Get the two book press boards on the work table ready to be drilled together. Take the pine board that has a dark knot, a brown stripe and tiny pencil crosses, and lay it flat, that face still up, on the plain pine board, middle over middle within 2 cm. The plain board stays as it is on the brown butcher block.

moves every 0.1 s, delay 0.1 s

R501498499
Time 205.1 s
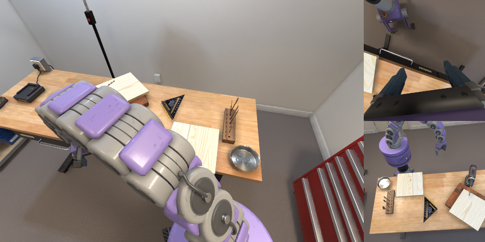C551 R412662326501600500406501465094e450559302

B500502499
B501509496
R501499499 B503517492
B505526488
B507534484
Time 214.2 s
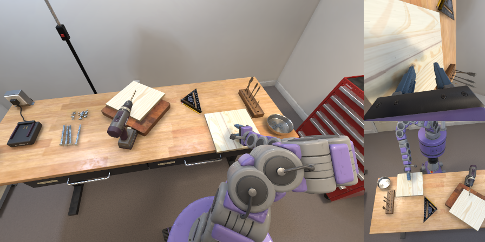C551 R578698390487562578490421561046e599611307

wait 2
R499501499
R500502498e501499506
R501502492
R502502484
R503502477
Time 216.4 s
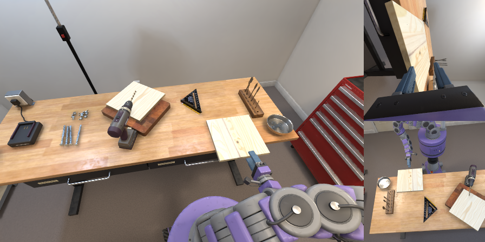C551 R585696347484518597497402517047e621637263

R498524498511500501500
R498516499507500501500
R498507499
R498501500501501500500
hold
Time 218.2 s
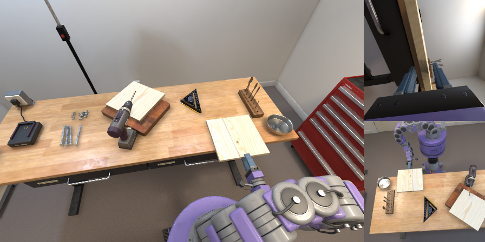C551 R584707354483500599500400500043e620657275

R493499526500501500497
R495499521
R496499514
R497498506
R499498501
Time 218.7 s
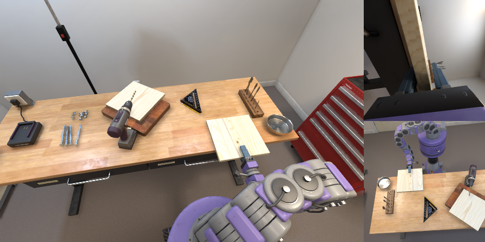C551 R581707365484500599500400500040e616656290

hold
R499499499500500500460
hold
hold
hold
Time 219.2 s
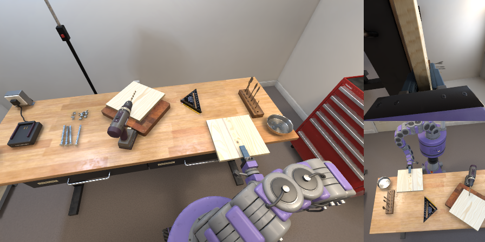C551 R581707366484500599500400500025e616655291

hold
hold
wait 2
R499492499
R499484499502500500500
R500475499
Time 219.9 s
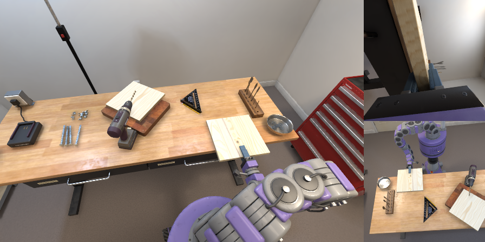C551 R581706365484502599500400502023e616654290

R499471499505500500500e502488491
R500474499505500500500
R500480498505500501500
R500488498
hold
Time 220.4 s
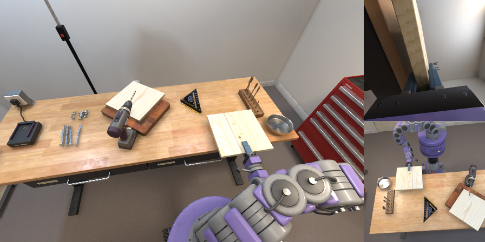C551 R581694365484499599500400499023e617645286

hold
R492493503503498500500
R483488508502496500500
R472483514502494500500
R465479518503493500500
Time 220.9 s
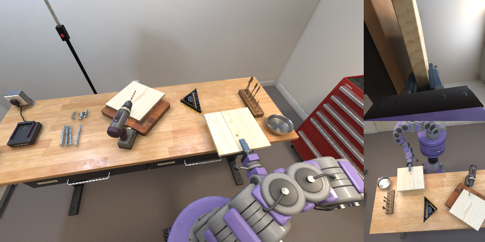C551 R576692368480500598500400500023e616643289

R459478521503491500500
R455479523502489500500
R453481524502489500500
R452484524503490501500
R451489524503489501500
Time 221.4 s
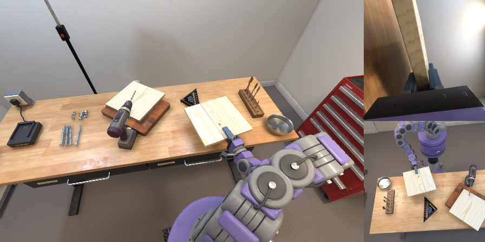C551 R552682381463501593499400501023e605632308

R450493524502489501500
R451495523502489501500
R451496523503489501500
R451497524503489501500
R451498523502490501500
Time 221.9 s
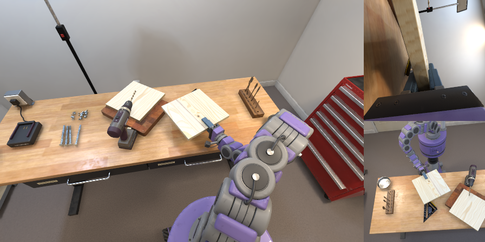C551 R525681395443501582499400500023e586627332

R451497523502489501500
R451497524502489502500
R451498523502490502500
R452497523502490502500
R451497523502489502500
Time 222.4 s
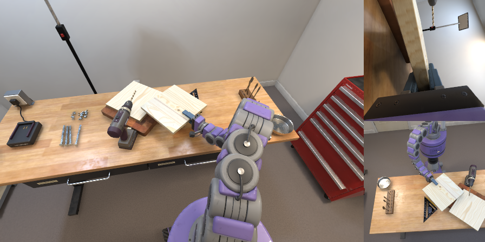C551 R498682409427501569499400501023e563625351

R452498523502490502500
R454499523502491502500
R455499524502492502500
R458502524502494502500
R462506523501496502500
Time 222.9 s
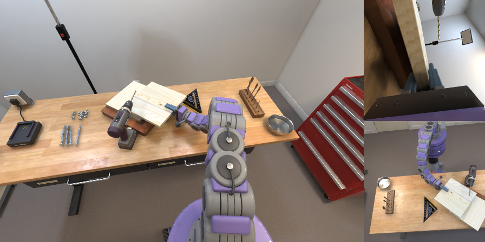C551 R472684423415501553499400500023e540629364

R468507522
R473507520
R481507515
R488502511
R495500504
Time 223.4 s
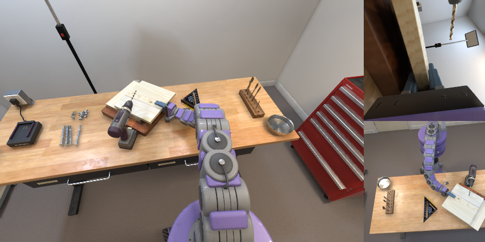C551 R457690434414502551499400501023e525639369

hold
hold
R501496500502500503500
hold
R500499498
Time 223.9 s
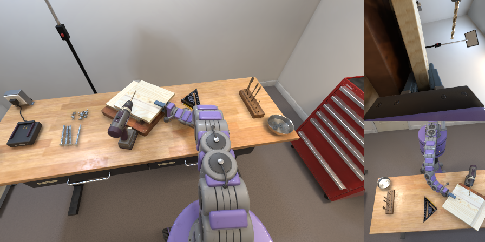C551 R456690435414500551500400500023e524641370

R500500496
R500501496
R500501497
R500502498
R500502498
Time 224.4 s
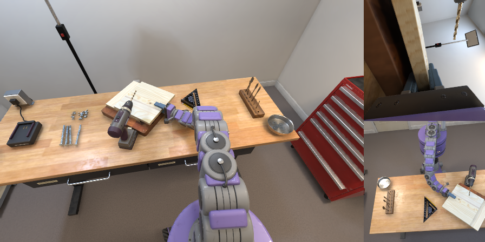C551 R456692434414500551500400500023e524643369

R500502499
R500504499
R500497499501500501500
hold
hold
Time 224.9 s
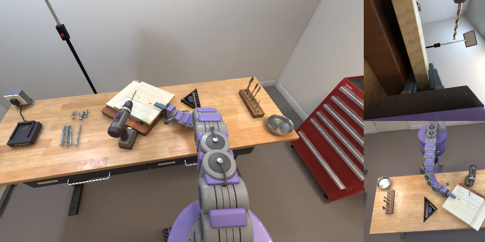C551 R456693434414499551501400500023e523645370

hold
hold
hold
R500499499500500498510
R501499498500500498509
R508499493
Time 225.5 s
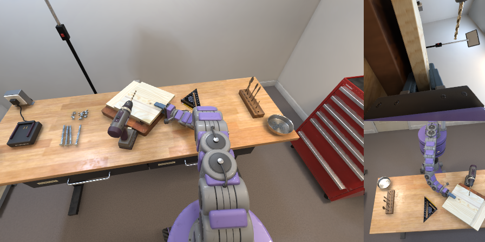C551 R456693434414501551499400501030e523643370

R518501488
R527501483
R531501481
R529500482500499500500
R523498485500499499500
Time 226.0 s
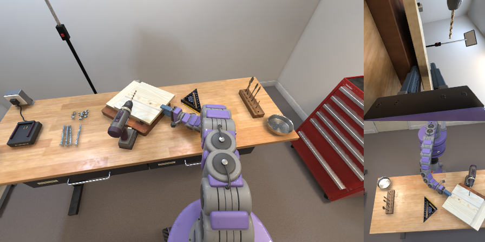C551 R468693427414501551499400500032e532640368

R512497491498499496500
R502493497496499493500
R497490500495499491500
R496490500494499490500
R498491500495500492500
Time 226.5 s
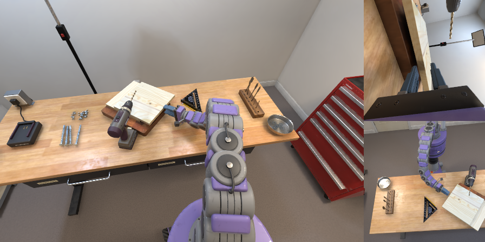C551 R472690425414514550488401506032e537630367

R498493499497500495500
R499498498498500497500
R499498498
hold
hold
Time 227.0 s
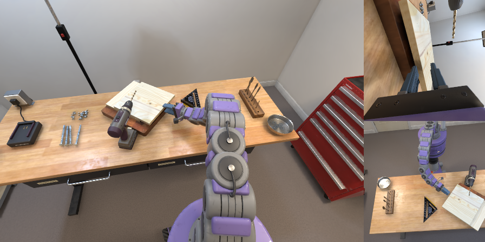C551 R472688425416522549481402511032e535622366

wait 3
R499497498
hold
hold
R499499499
hold
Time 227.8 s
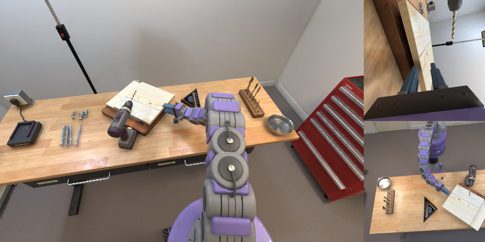C551 R471688425416522549481402511032e535622366

R496498501
R490498504
R484499507
R480499509
R478498511
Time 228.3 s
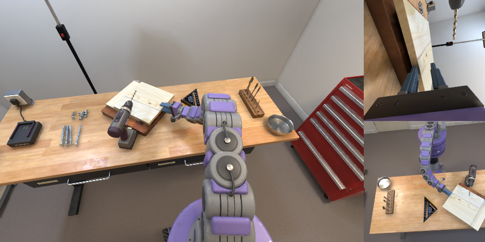C551 R466688428415522549481402511032e531623367

R477499511
R478499511
R478500511
R480499509
R485498507
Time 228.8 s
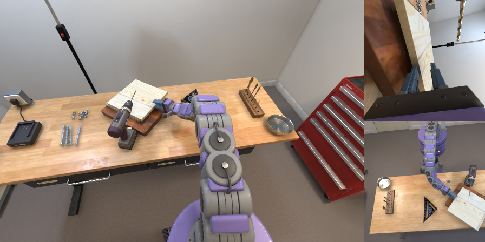C551 R454688434415522549481402511032e521626370

R491498504
R496498501500500500500
hold
hold
R507497495501500500503
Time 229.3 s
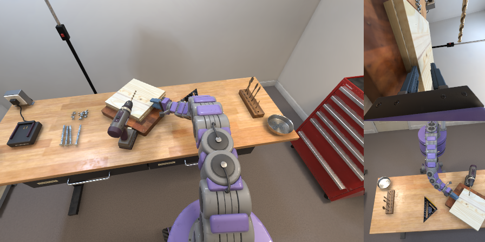C551 R451688436415522549481402511032e518627370

R515494490500500500516
R524487485500500500500
R528480482501499500526
R531474481500499500500
R531470482500499500530
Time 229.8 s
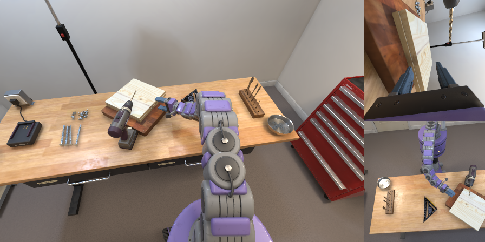C551 R463682429416522549481402510062e526620368

R529471482
R526472484500499500519
R519479487
R512486492
R506492496
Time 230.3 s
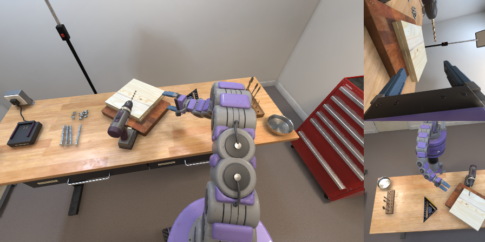C551 R476669422416522549481402511094e538604362

hold
hold
hold
hold
hold
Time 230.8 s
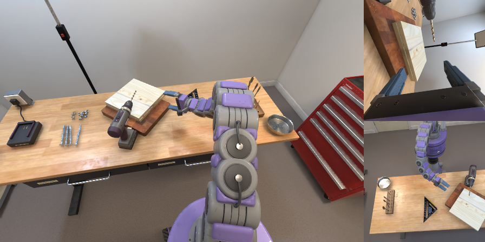C551 R477668421415522548481402510094e539603361

hold
hold
hold
hold
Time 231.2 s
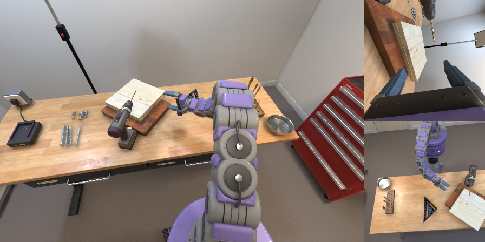C551 R477668421415522548481402510094e539603361

R499498499
done
